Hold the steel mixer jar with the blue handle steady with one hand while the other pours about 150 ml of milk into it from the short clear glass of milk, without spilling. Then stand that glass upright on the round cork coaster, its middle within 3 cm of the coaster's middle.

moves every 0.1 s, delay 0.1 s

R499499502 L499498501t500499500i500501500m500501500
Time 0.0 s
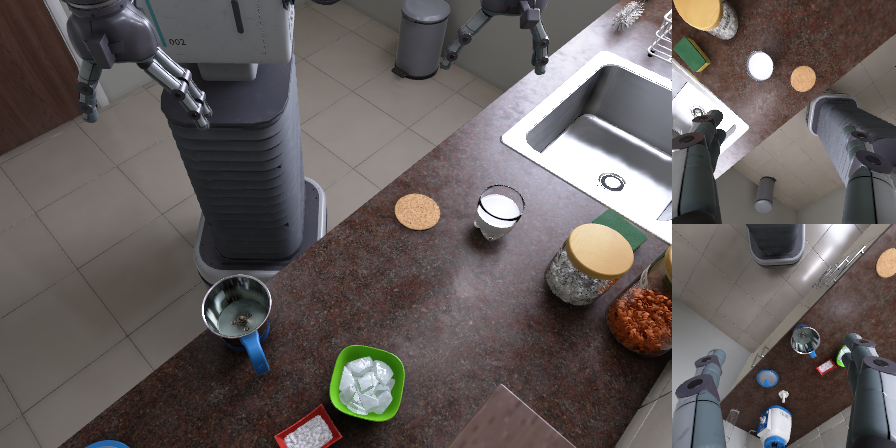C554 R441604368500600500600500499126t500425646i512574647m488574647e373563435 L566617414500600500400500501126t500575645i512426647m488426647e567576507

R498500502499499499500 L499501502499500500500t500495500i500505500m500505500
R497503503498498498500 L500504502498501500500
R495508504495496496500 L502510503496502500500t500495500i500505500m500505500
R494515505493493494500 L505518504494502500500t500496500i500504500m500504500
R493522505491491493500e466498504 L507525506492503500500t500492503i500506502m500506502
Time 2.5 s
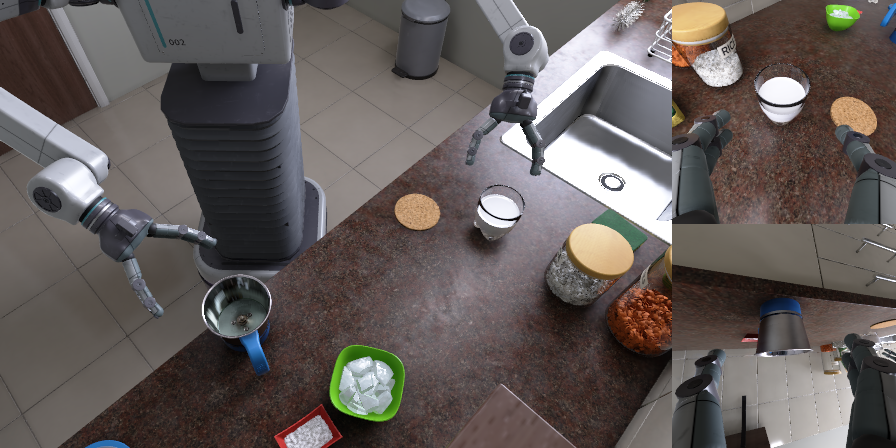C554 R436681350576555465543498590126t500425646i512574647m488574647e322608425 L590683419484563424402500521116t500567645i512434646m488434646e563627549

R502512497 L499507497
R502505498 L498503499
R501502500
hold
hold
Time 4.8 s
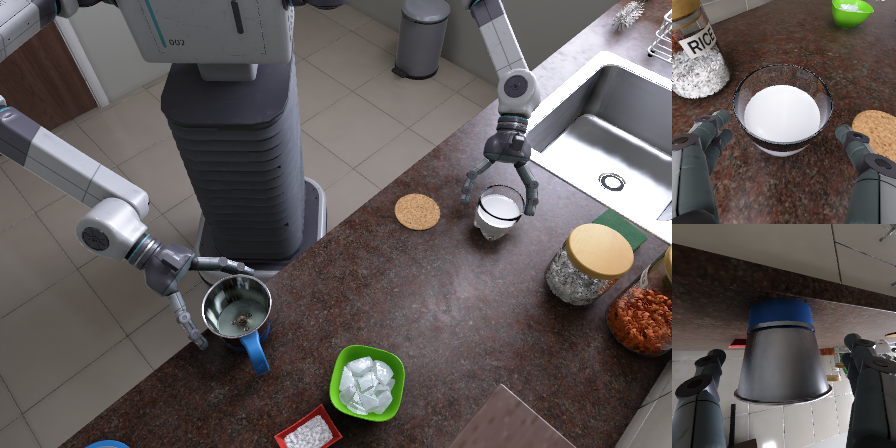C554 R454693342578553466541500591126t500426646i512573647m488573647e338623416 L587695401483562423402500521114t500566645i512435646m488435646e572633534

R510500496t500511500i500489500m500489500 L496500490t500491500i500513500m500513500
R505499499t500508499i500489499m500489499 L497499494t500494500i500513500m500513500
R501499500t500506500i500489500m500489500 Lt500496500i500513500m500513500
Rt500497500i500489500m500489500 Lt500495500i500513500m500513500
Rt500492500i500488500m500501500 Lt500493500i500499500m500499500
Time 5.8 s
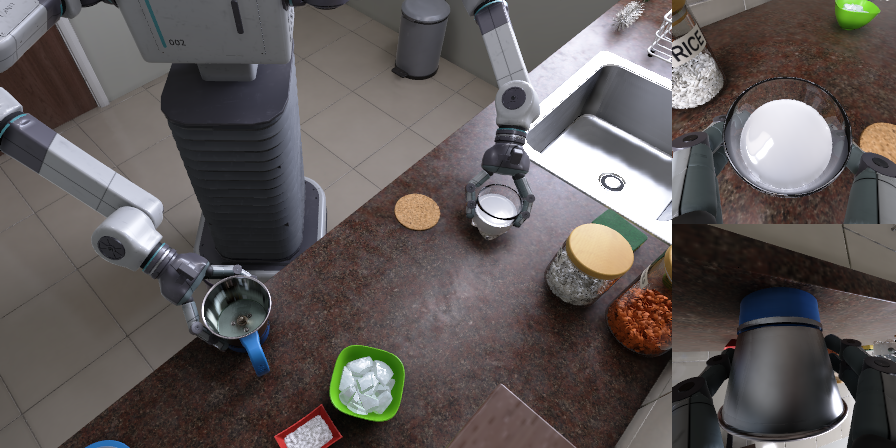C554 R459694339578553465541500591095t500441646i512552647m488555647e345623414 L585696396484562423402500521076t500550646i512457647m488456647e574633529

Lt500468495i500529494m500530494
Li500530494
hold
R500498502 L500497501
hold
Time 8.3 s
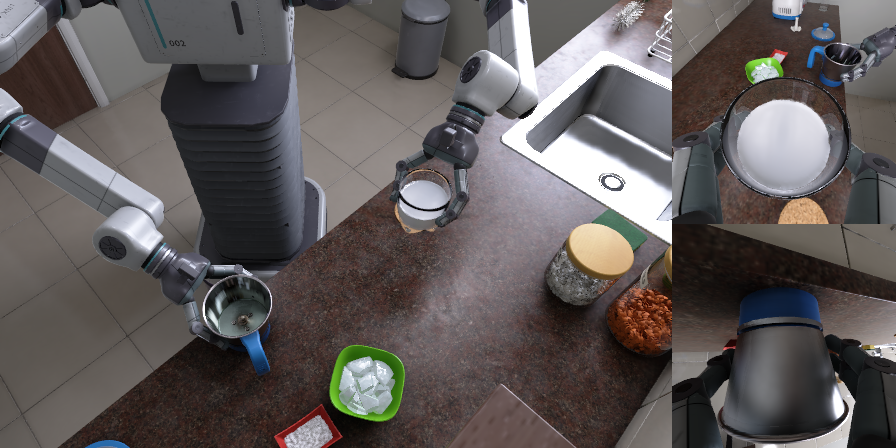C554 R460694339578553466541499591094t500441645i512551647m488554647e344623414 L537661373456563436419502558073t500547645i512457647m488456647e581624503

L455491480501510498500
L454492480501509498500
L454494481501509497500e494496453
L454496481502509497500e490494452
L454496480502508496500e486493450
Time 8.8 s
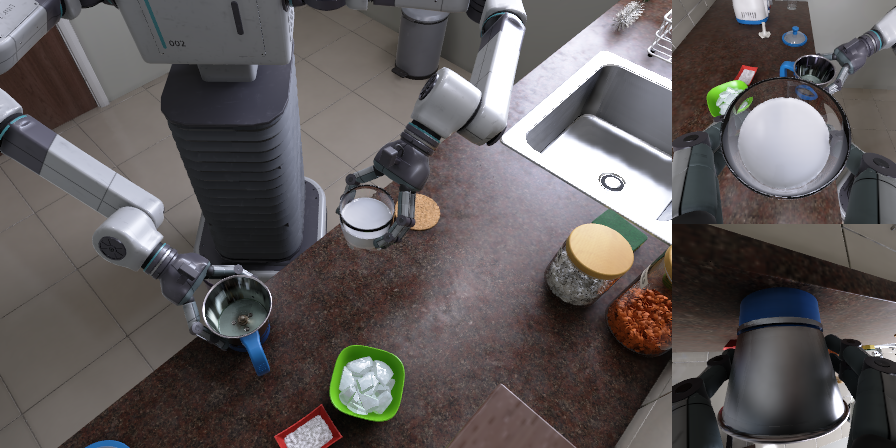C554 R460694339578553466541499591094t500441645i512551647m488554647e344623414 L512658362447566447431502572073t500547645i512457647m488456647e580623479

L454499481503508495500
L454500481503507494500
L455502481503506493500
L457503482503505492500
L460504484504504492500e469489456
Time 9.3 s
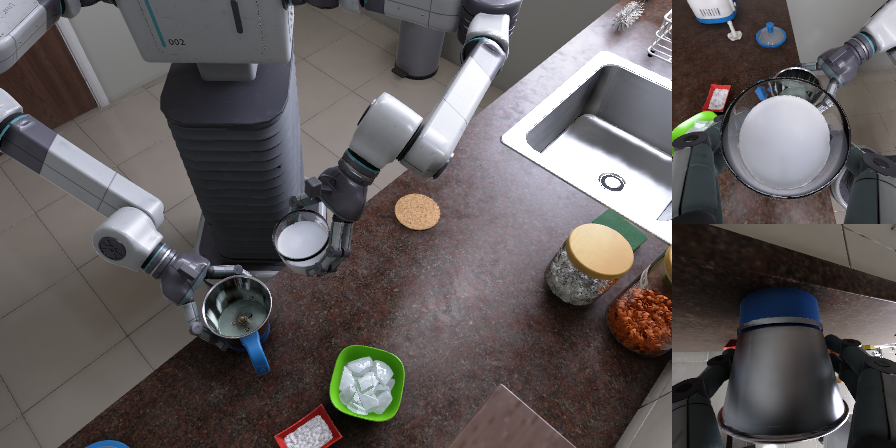C554 R460694339578553466541499591094t500441645i512551647m488554647e345623414 L487660350447574459442504582073t500547645i512457647m488456647e570620453

L466505487504503491500
L471506489504502491500
L478504492503501493500
L485503495502501495500
L491501498501500496500
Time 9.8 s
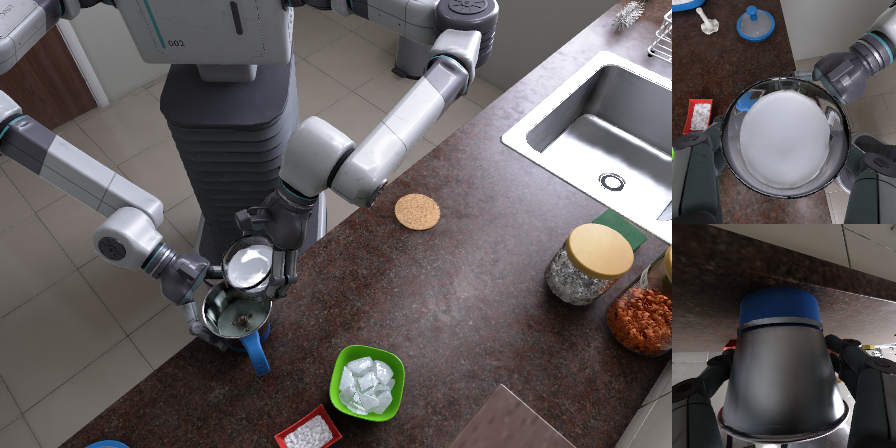C554 R460694339578553466541499591094t500441645i512551647m488554647e344624414 L470664342457584468448505585073t500547645i512457647m488456647e556615434

L494500500
L497498501500500499500
hold
hold
hold
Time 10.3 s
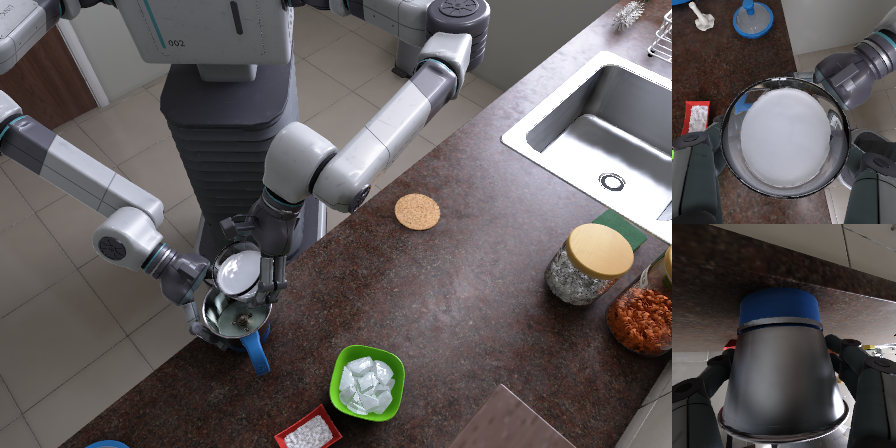C554 R460694339578553466541499591094t500441645i512551647m488554647e344624414 L468666341460586469448506585073t500547645i512457647m488456647e552614431

hold
hold
hold
hold
hold
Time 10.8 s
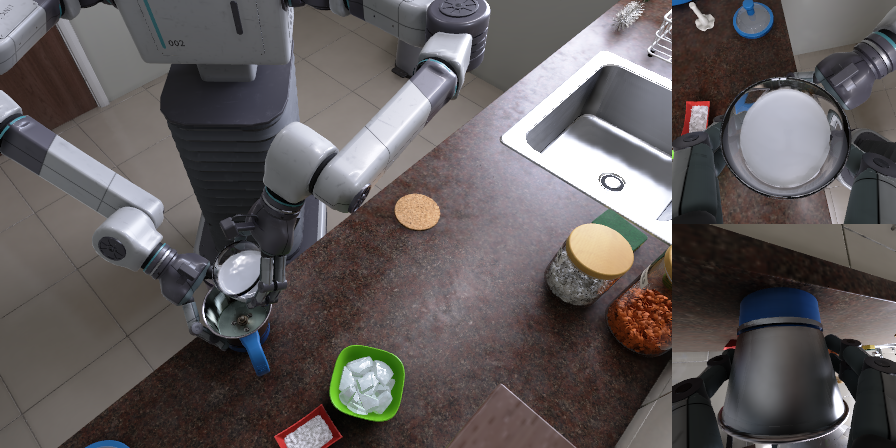C554 R460694339578553466541499591094t500441645i512551647m488554647e344624414 L468666341460586469448506585073t500547645i512457647m488456647e552614431

hold
hold
L500497502502500496500
L500496502503500493500
L500496502504500489500
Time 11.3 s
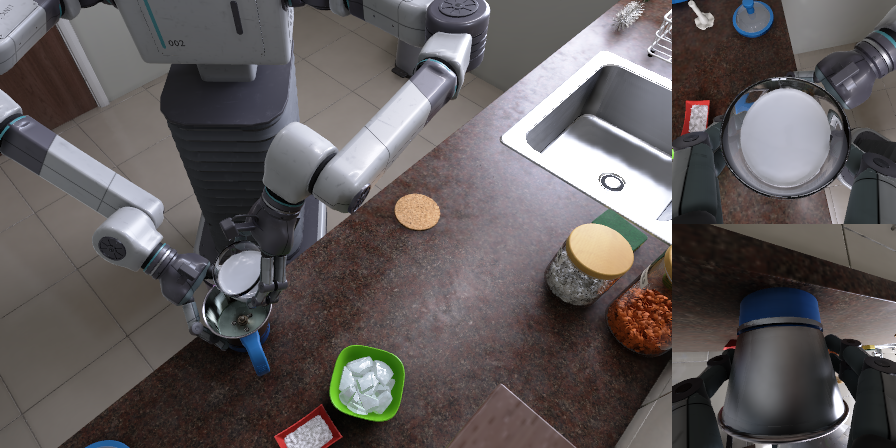C554 R460694339578553466541500591094t500441645i512551647m488554647e344624414 L468666341462587470448506585073t500547645i512457647m488456647e552614431

L500496502505500487500
L501497503506500485500
L503497504506500485500
L505497504506500486500
L505497504505500486500
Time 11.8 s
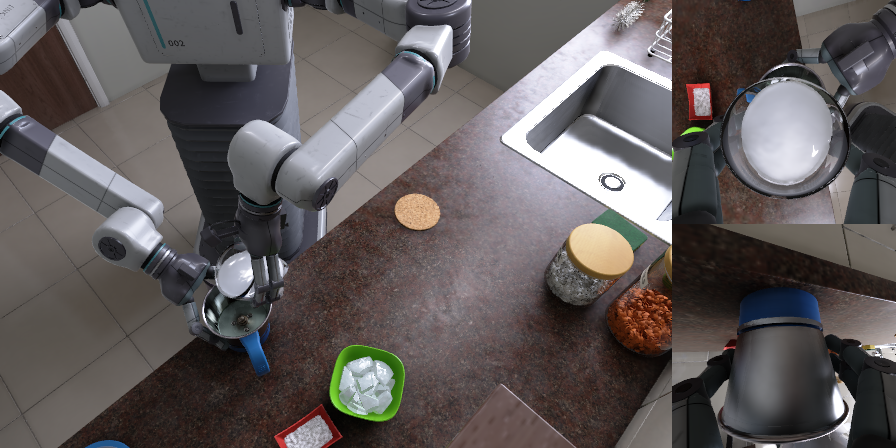C554 R460694339578553466541499591094t500441645i512551647m488554647e344624414 L470666342483596480450510586073t500547645i512457647m488456647e542607425

L504498503504500488500
L501498503504500490500
L500498502503500493500
L499498502501500495500
L500497502501500496500
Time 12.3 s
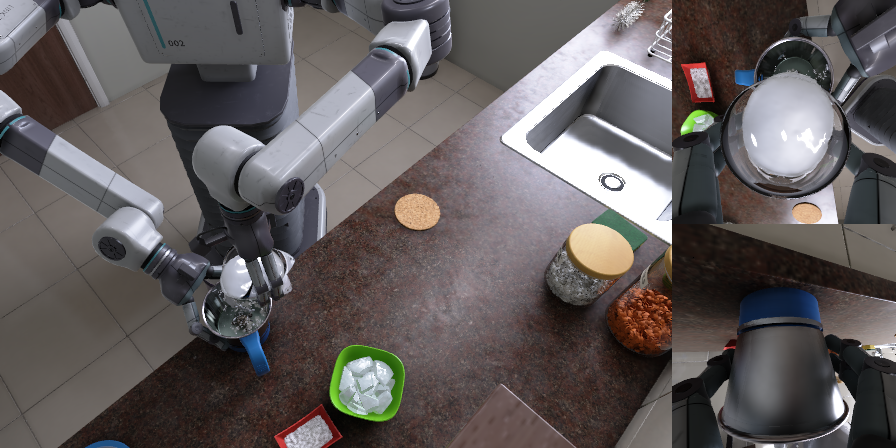C554 R460694339578553466541499591094t500441645i512551647m488554647e344624414 L472667343503599488453512587073t500547645i512457647m488456647e533603421

L499497502502500496500e487498495
L499498501502500496500
L499498501501500496500
Rt500537497i500470497m500468497 L499499502501500495500
L499498501502500495500
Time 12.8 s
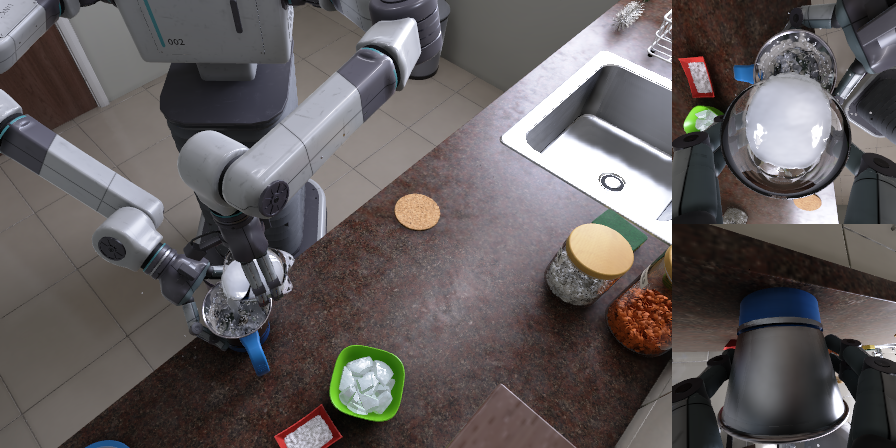C554 R460694339578553466541500591094t500441645i512551647m488554647e345623414 L472667343510599490454513588073t500547645i512457647m488456647e529602419

L498498501502500496500
L498498501502500496500
L499498502502500495500
L499498502502500495500
L499498501501500495500
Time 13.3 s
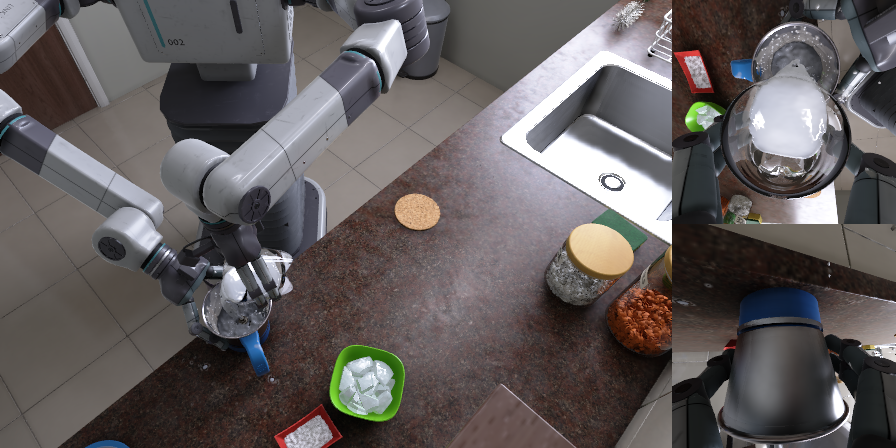C554 R460694339578553466541499591094t500441645i512551647m488554647e345623414 L472668343519598494455514588073t500547645i512457647m488456647e523601417

L498499501501500495500
L498499501502500495500
L498499502502500494500
L499499501502500494500
L498499501502500495500
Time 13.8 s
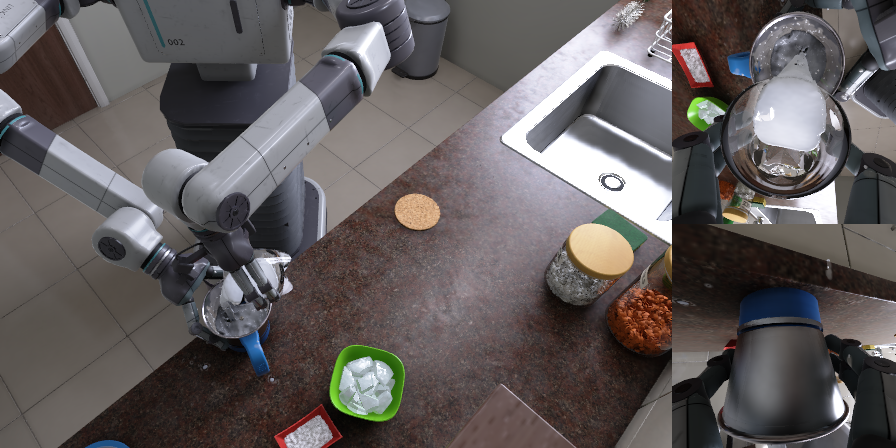C554 R460694339578553466541499591094t500441645i512551647m488554647e345623414 L471668343528596498456515589073t500547645i512457647m488456647e517601415

L499499501502500494500
L499500501502500494500
L497500501503500494500
L497500501502500495500
L497497501499500501500
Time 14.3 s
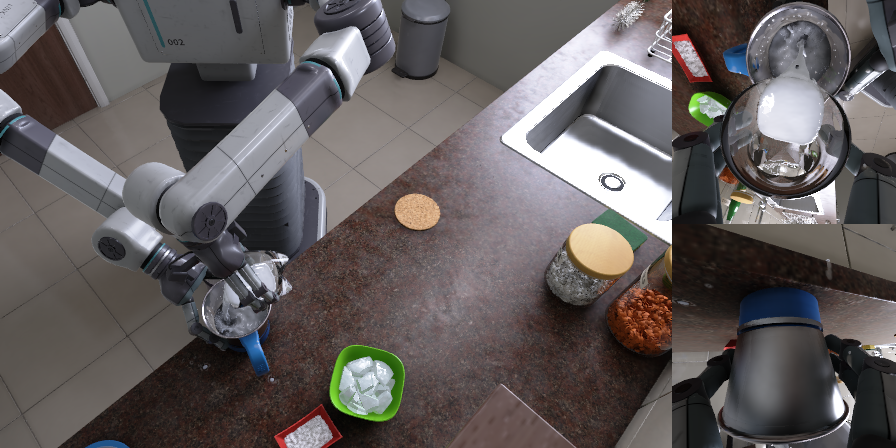C554 R460694339578553466541499591094t500441645i512551647m488554647e345623414 L471669342538592502458515589073t500547645i512457647m488456647e509602413

L498494501496500508500
L498492500494500513500
L495492499494500515500
L493493499494500516500
L493494499493500517500
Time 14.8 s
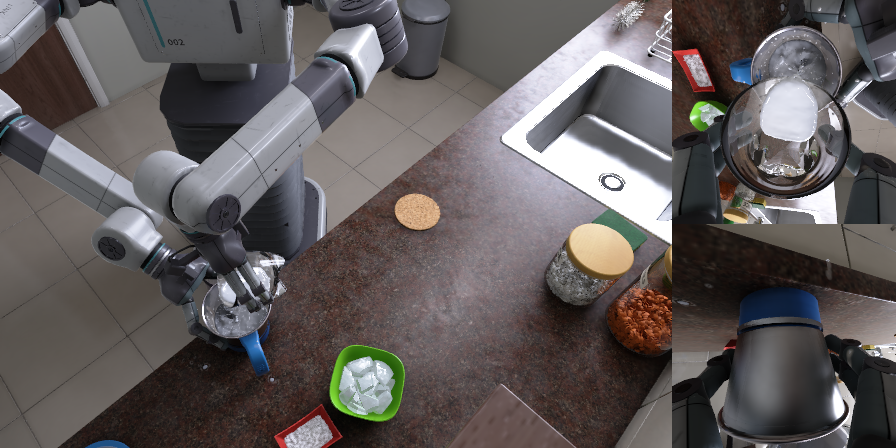C554 R460694339578553466541499591094t500441645i512551647m488554647e345623414 L468668341524597496456515588073t500547645i512457647m488456647e516602415

L496494500493500516500e527503508
L498494501494500516500
L501495502494500517500
L503495503493500517500
L503496503493500516500
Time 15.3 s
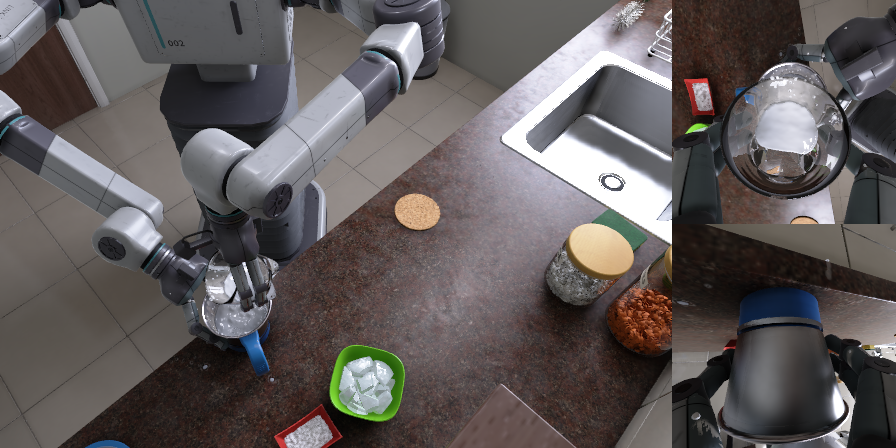C554 R460694339578553466541499591094t500441645i512551647m488554647e344624414 L466666340494598484452511587073t500547645i512457647m488456647e533604420

L502497503494500516500
L501499503495500515500
L501498502495500513500
L501498502495500510500
L501498503497500507500
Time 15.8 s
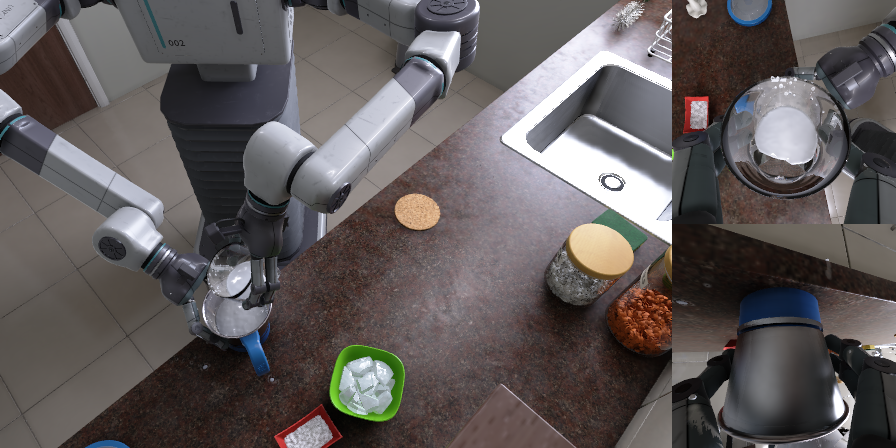C554 R460694339578553466541499591094t500441645i512551647m488554647e344623414 L466666341467590472449507585073t500547645i512457647m488456647e548612428

L500497502498500504500
hold
hold
hold
L500498502
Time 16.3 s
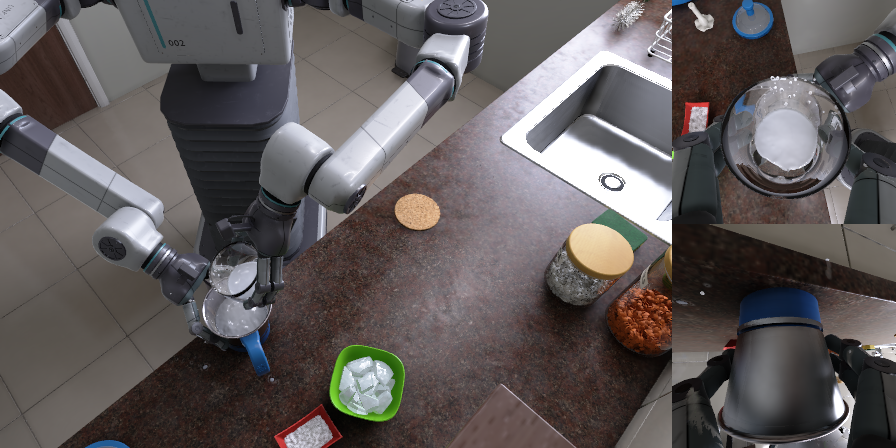C554 R460694339578553466541499591094t500441645i512551647m488554647e344623414 L467666341461587469448507585073t500547645i512457647m488456647e551614430

hold
hold
hold
hold
hold
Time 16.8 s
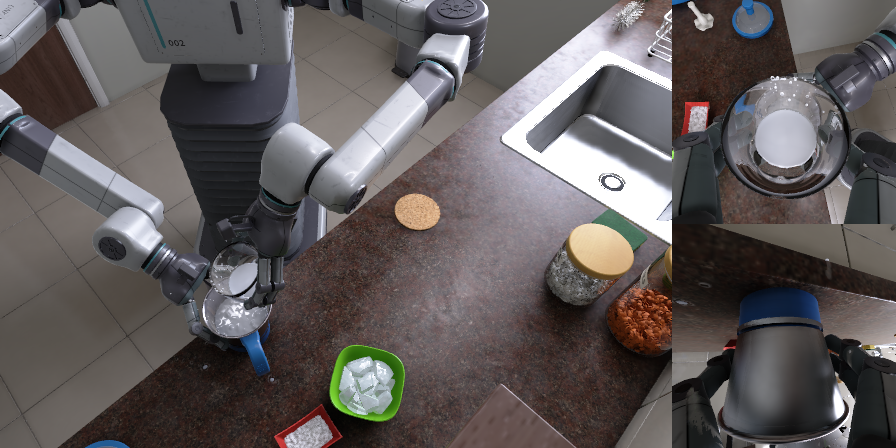C554 R460694339578553466541499591094t500441645i512551647m488554647e344623414 L467666341461587469448507585073t500547645i512457647m488456647e552614431

hold
hold
hold
hold
hold
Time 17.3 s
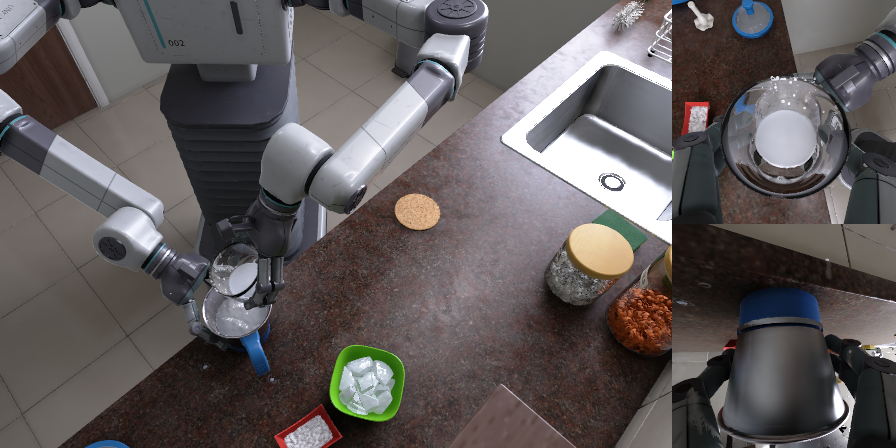C554 R460694339578553466541499591094t500441645i512551647m488554647e344623414 L467666341461587469448507585073t500547645i512457647m488456647e552614431

hold
hold
hold
hold
hold
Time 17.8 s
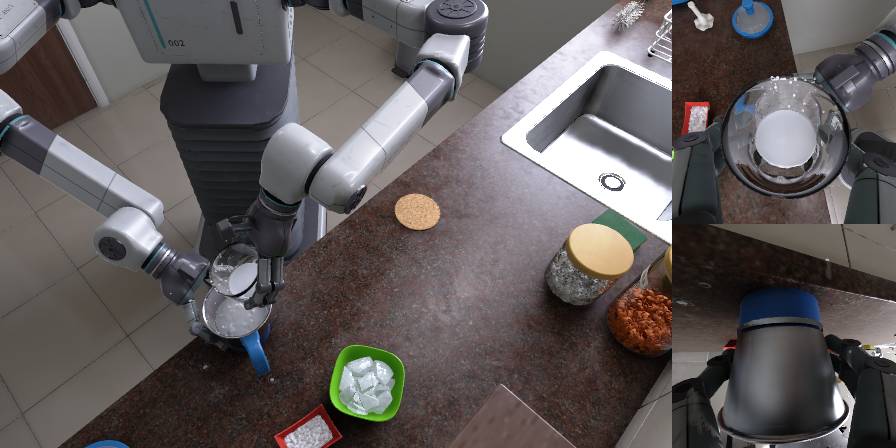C554 R460694339578553466541499591094t500441645i512551647m488554647e344623414 L467666341461587469448507585073t500547645i512457647m488456647e552614431

hold
hold
hold
hold
hold
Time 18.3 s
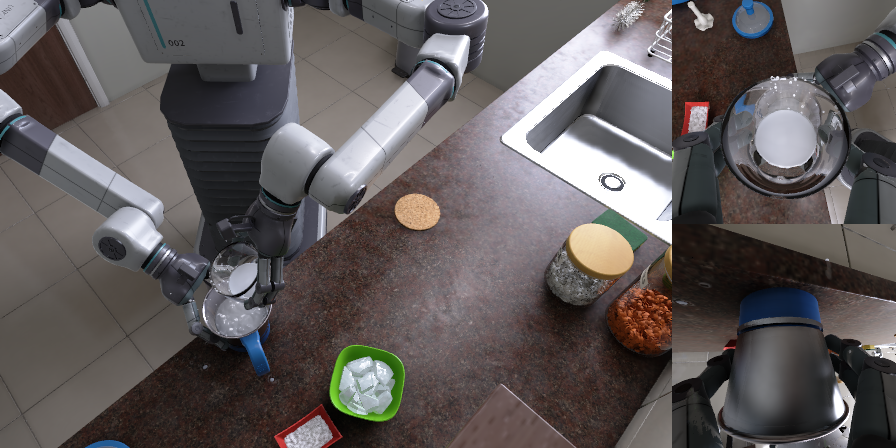C554 R460694339578553466541499591094t500441645i512551647m488554647e344623414 L467666341461587469448507585073t500547645i512457647m488456647e552614431

hold
hold
hold
hold
hold
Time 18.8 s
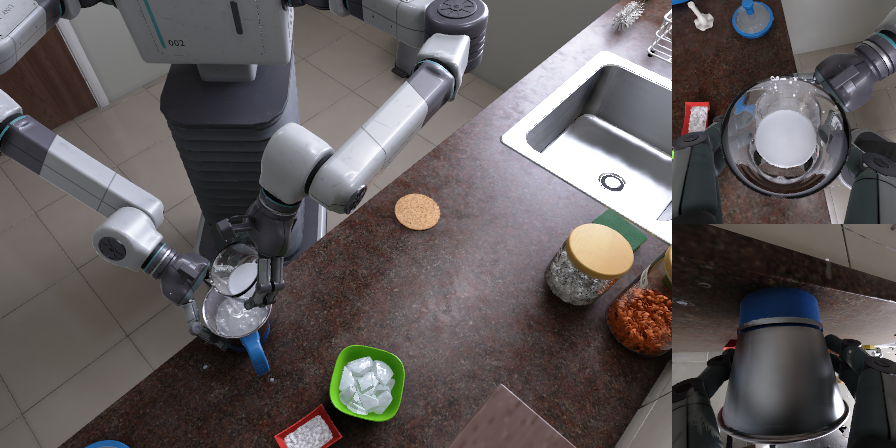C554 R460694339578553466541499591094t500441645i512551647m488554647e344623414 L467666341461587469448507585073t500547645i512457647m488456647e552614431

hold
hold
hold
hold
hold
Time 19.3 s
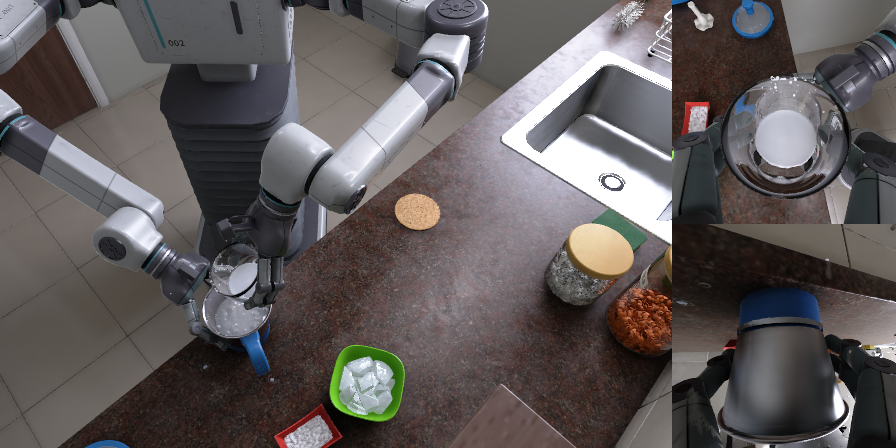C554 R460694339578553466541499591094t500441645i512551647m488554647e344623414 L467666341461587469448507585073t500547645i512457647m488456647e552614431

hold
hold
hold
hold
hold
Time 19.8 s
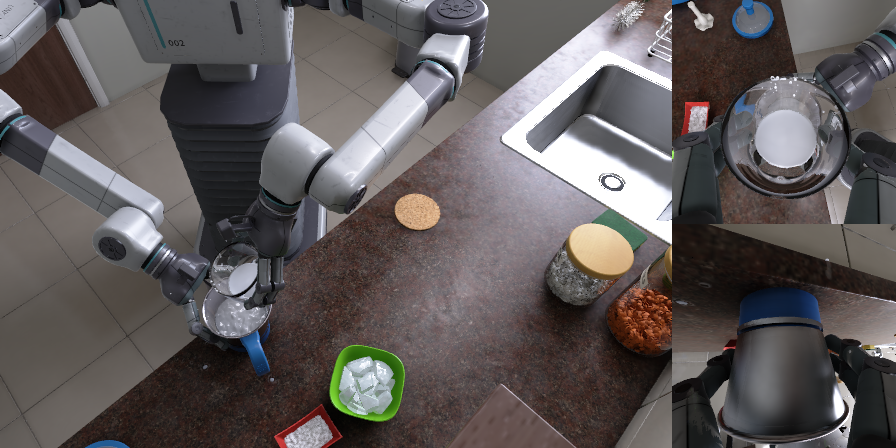C554 R460694339578553466541499591094t500441645i512551647m488554647e344623414 L467666341461587469448507585073t500547645i512457647m488456647e552614431

hold
hold
hold
hold
hold
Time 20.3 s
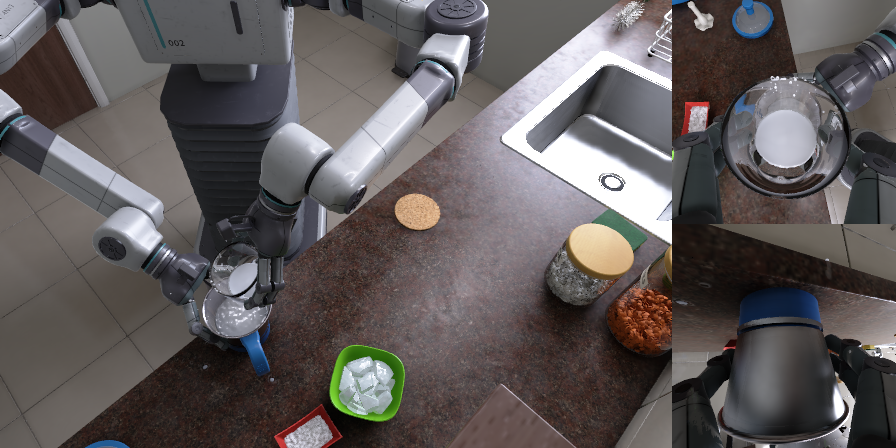C554 R460694339578553466541499591094t500441645i512551647m488554647e344623414 L467666341461587469448507585073t500547645i512457647m488456647e552614431

hold
hold
hold
hold
hold
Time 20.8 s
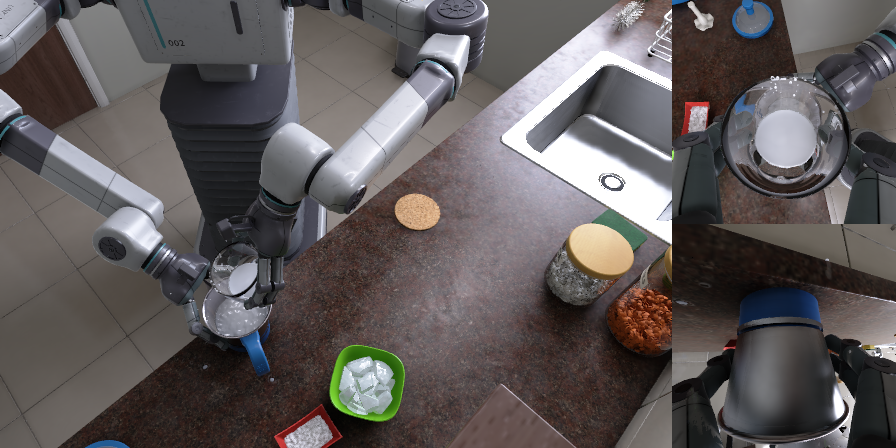C554 R460694339578553466541499591094t500441645i512551647m488554647e344623414 L467666341461587469448507585073t500547645i512457647m488456647e552614431

hold
hold
Rt500525500i500480499m500479499 L501497503500500501500
Rt500506500i500495500m500495500 L503496504499500502500
Rt500499500i500501500m500501500 L507495507498499504500
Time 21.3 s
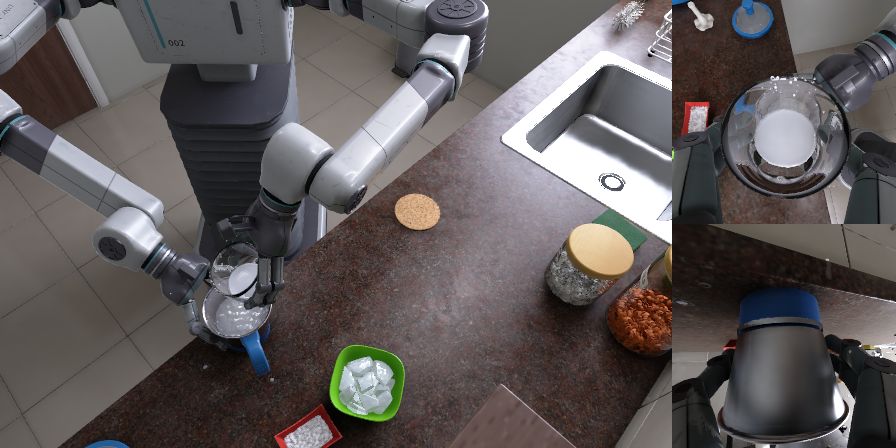C554 R460694339578553466541499591094t500441645i512551647m488554647e344623414 L467666341460586469448506585073t500547645i512457647m488456647e552615431

Rt500499500i500501500m500501500 L510493510497499506500
Rt500499500i500502500m500502500 L517493515496498508500
Rt500499500i500502500m500502500 L522493520495497510500
R497498504t500496500i500508500m500507500 L530494526494495512500
R492498506t500491500i500513500m500511500 L536493532494494512500
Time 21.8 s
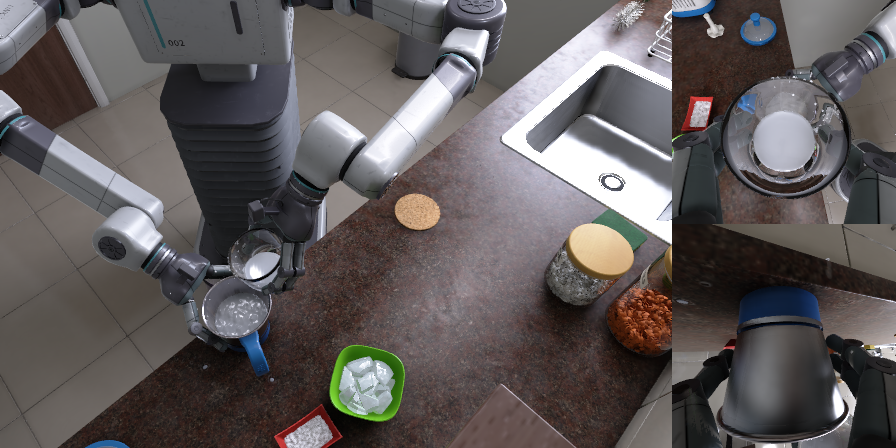C554 R460694339578553466541500591100t500438644i512554647m488557646e344624414 L475664347451579463445505583073t500547645i512457647m488456647e563618442

R486497509t500490501i500517500m500514500 L539494536495493510500
R480495512t500491501i500512500 L539495537496492508500
R475492514500500501500i500508500m500507500 L538496538497492506500
R474489515500501501500i500503500m500503500 L537497536498492504500
R473486514500501501500 L539498536499491503500
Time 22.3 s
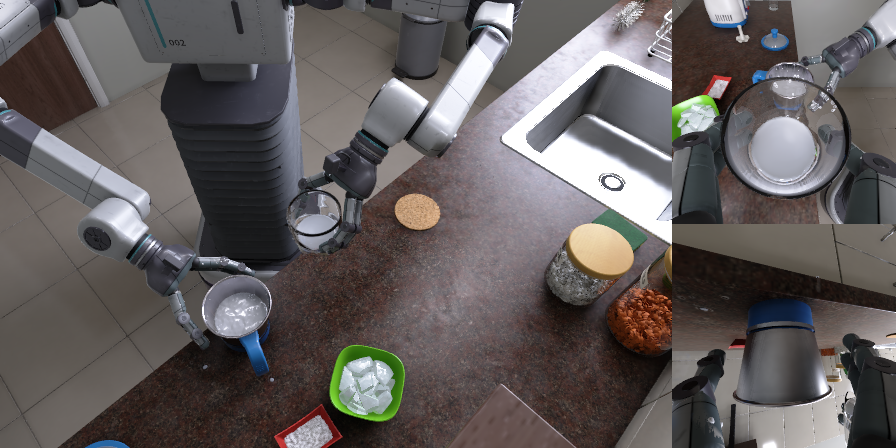C554 R452692343577553465541500591126t500425645i512573647m488573646e335623417 L495662365445565448433502574073t500547645i512457647m488456647e579623474

R474485515501501502500 L539498536500491502500
R476481514501502503500 L540499535500492502500e502502556
R477481514501502503500e482483512 L540500534500492501500
R478480514501502502500 L540502534500492501500
R479481513502502502500 L541506534500492500500
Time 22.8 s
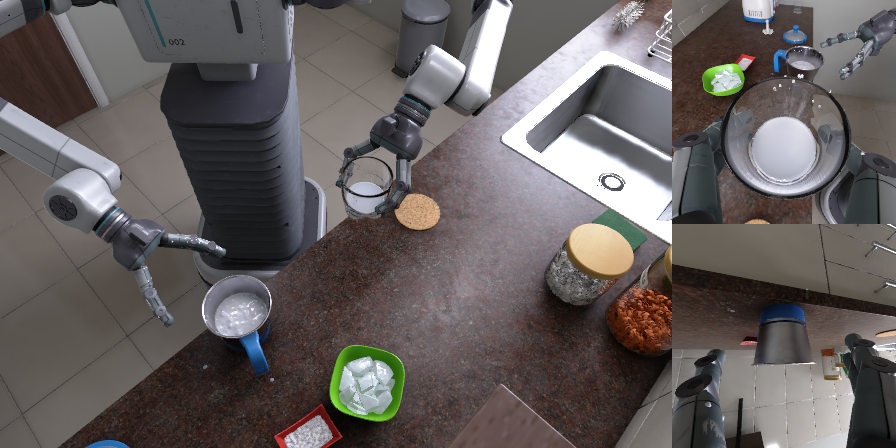C554 R438684350574557463544501590126t500425645i512574647m488574646e321617425 L517662384451562438421500562073t500547645i512457647m488456647e581624507

R483481511502502502500 L541510532500493500500
R488484509501501502500 L538515530500494500500
R492490506501501502500 L534524526500495500500
R495493504501501502500 L529531522500497499500e488510523
L521534516501498499500e492513513
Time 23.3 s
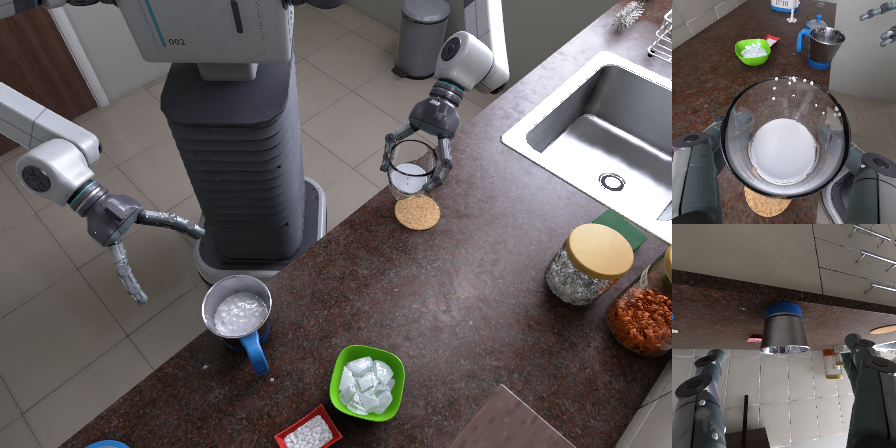C554 R430676355570560462547501588126t500425645i512574647m488574646e315609430 L539670400459561432414500551073t500547645i512457647m488456647e573626533

L513532511e496510506
L507528507
L503522504500499500500
L500514502
L500508502
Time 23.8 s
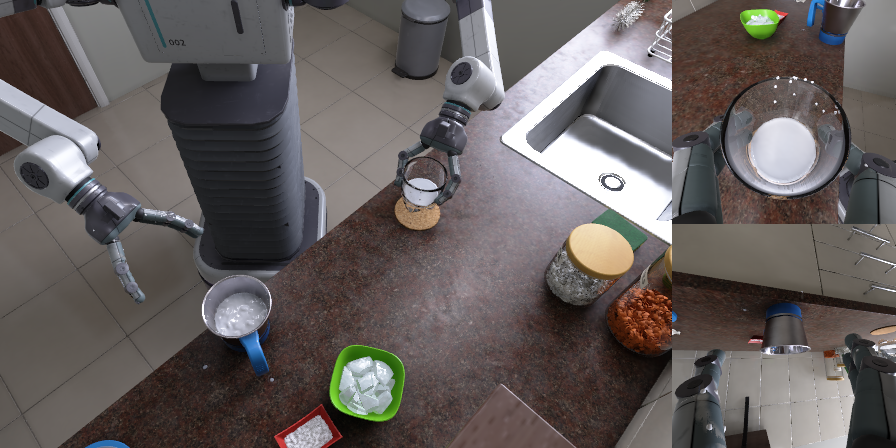C554 R430675355569561462547501588126t500425645i512574647m488574646e315608431 L546687405461562432413500550073t500547645i512457647m488456647e570631537

hold
hold
hold
hold
hold
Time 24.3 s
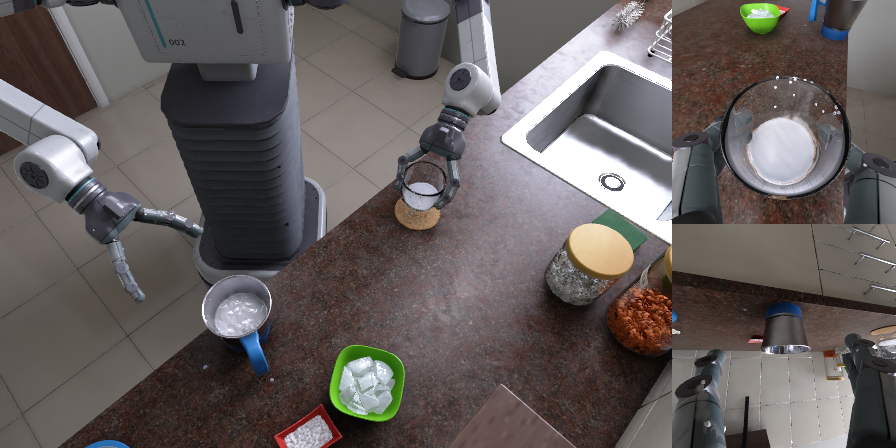C554 R430675355569561462547501588126t500425645i512574647m488574646e315608431 L546690405461562432413500549073t500547645i512457647m488456647e570632537

R499498501 L498498501
hold
hold
hold
hold
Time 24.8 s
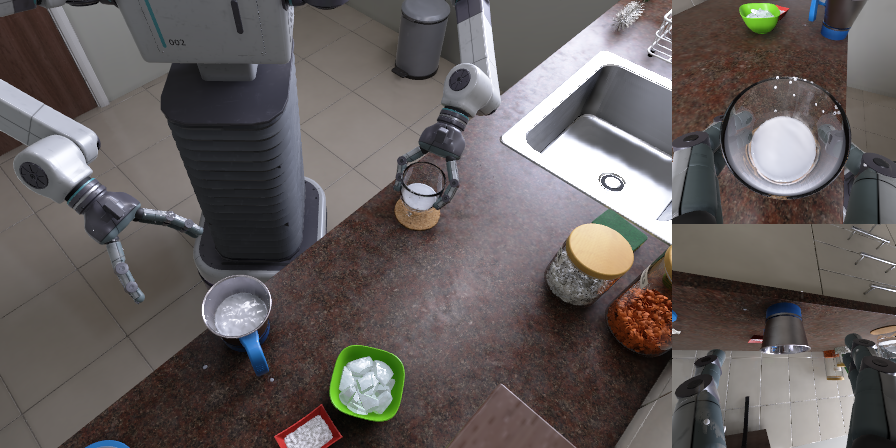C554 R430675355569561462547501588126t500425645i512574647m488574646e315608431 L546690405461562432413500549073t500547645i512457647m488456647e570632537

hold
hold
hold
hold
hold
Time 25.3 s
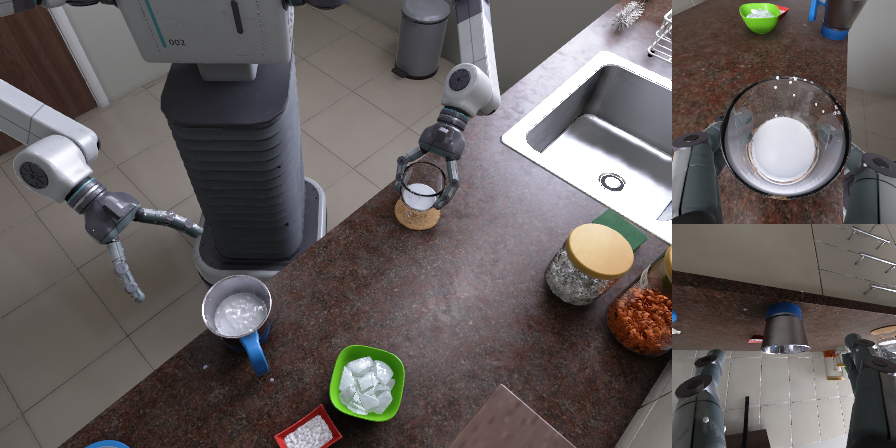C554 R430675355569561462547501588126t500425645i512574647m488574646e315608431 L546690405461562432413500549073t500547645i512457647m488456647e570632537

hold
hold
hold
hold
hold
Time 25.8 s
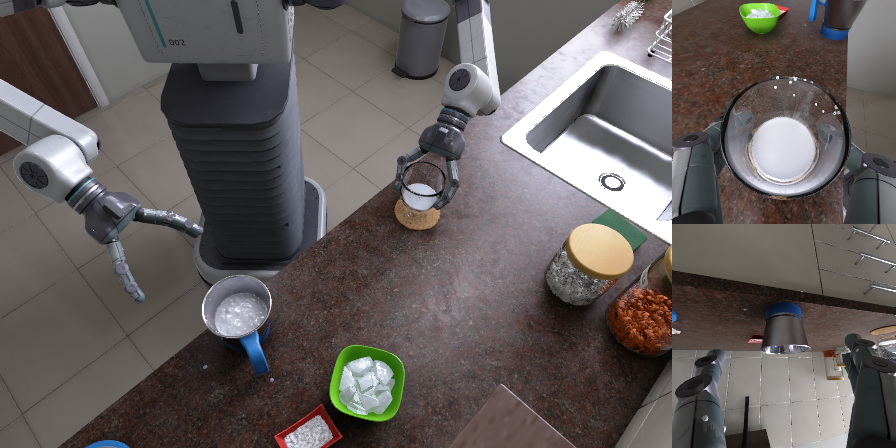C554 R430675355569561462547501588126t500425645i512574647m488574646e315608431 L546690405461562432413500549073t500547645i512457647m488456647e570632537

hold
hold
R499499501
hold
hold
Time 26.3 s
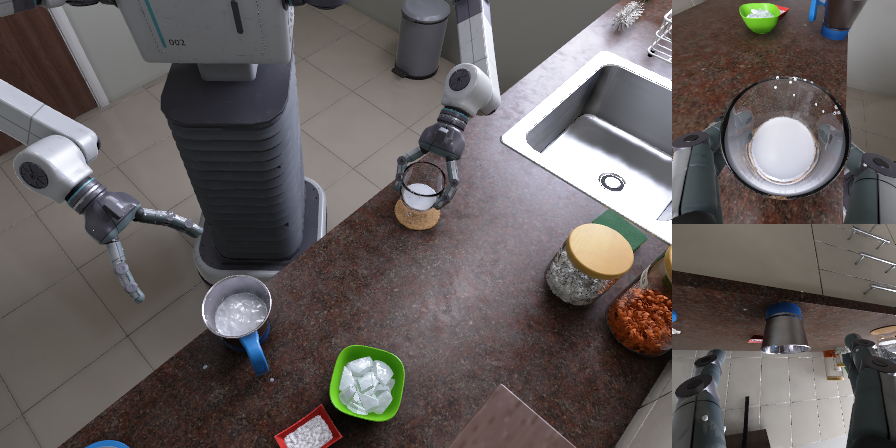C554 R430675355569561462547501588126t500425645i512574647m488574646e315608431 L546690405461562432413500549073t500547645i512457647m488456647e570632537

hold
hold
hold
hold
hold
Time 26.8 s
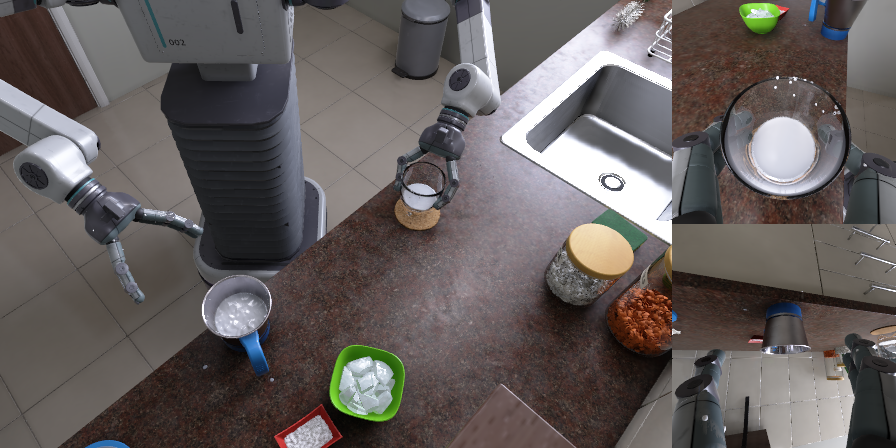C554 R430675355569561462547501588126t500425645i512574647m488574646e315608431 L546690405461562432413500549073t500547645i512457647m488456647e570632537

hold
hold
hold
hold
hold
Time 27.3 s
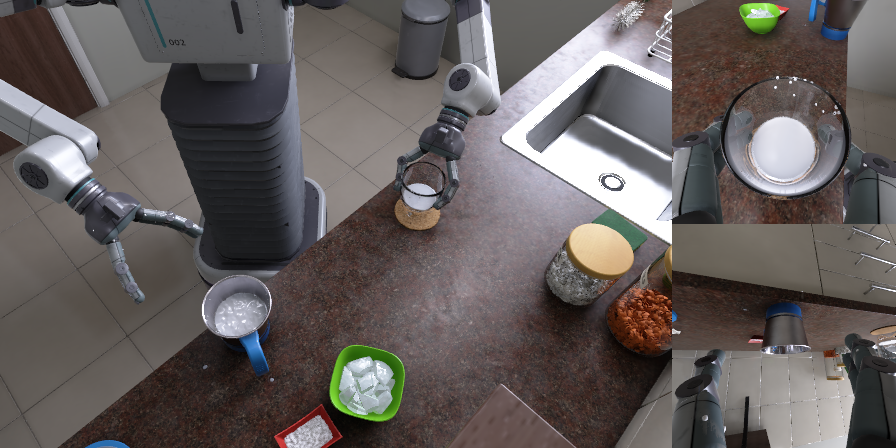C554 R430675355569561462547501588126t500425645i512574647m488574646e315608431 L546690405461562432413500549073t500547645i512457647m488456647e570632537

hold
hold
hold
hold
hold
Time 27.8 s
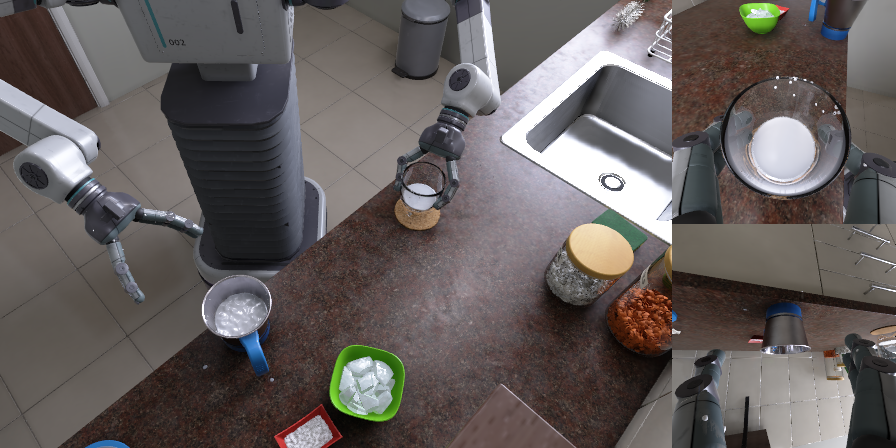C554 R430675355569561462547501588126t500425645i512574647m488574646e315608431 L546690405461562432413500549073t500547645i512457647m488456647e570632537

hold
hold
hold
hold
hold
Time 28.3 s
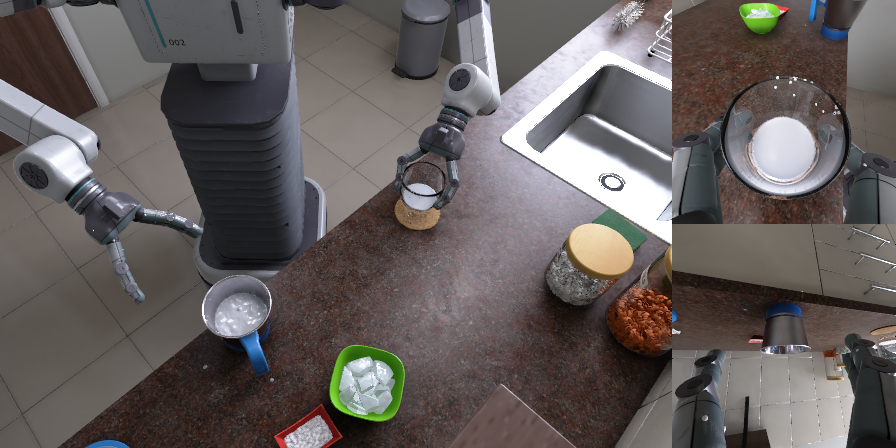C554 R430675355569561462547501588126t500425645i512574647m488574646e315608431 L546690405461562432413500549073t500547645i512457647m488456647e570632537

hold
hold
hold
hold
hold
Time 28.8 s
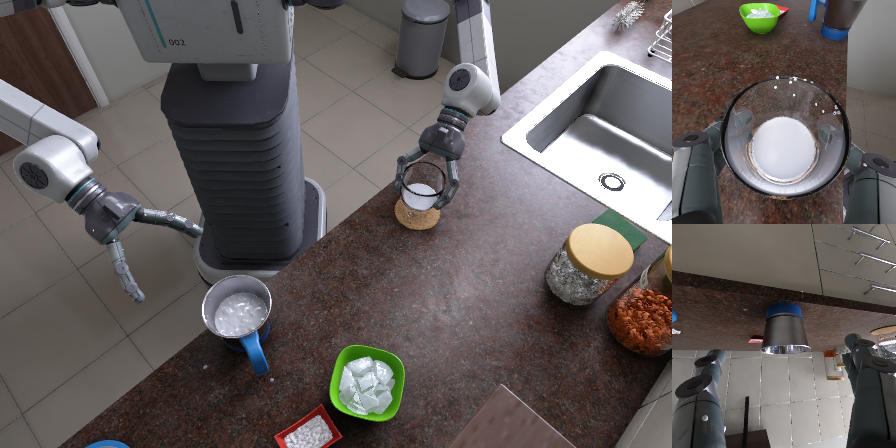C554 R430675355569561462547501588126t500425645i512574647m488574646e315608431 L546690405461562432413500549073t500547645i512457647m488456647e570632537

hold
hold
hold
L499499501
L499502502
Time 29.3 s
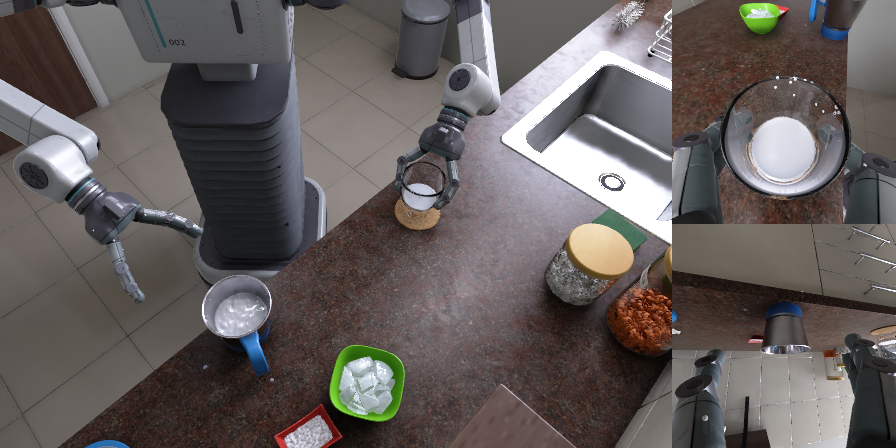C554 R430675355569561462547501588126t500425645i512574647m488574646e315608431 L546690405461562432413500549073t500547645i512457647m488456647e570632537

L499505502
L499506502
L499506501
L499504501499500500500
L499502501
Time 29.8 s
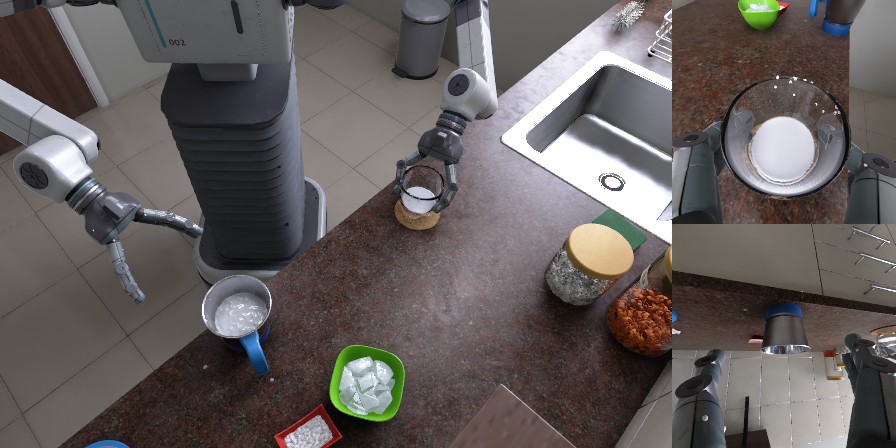C554 R430675355569561462547501588126t500425645i512574647m488574646e315608431 L546694405461562432413500549073t500547645i512457647m488456647e570633536

L500500502
hold
hold
L499498501
hold
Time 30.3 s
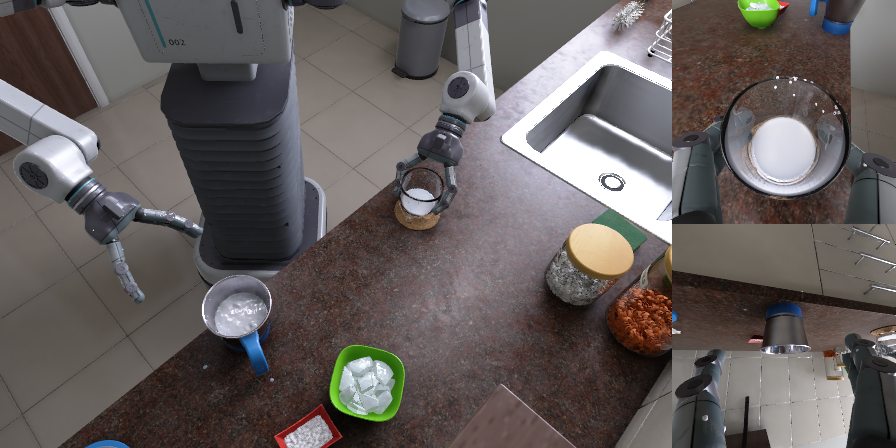C554 R430675355569561462547501588126t500425645i512574647m488574646e315608431 L546695405461561431413500549073t500547645i512457647m488456647e570634537

hold
hold
hold
hold
hold
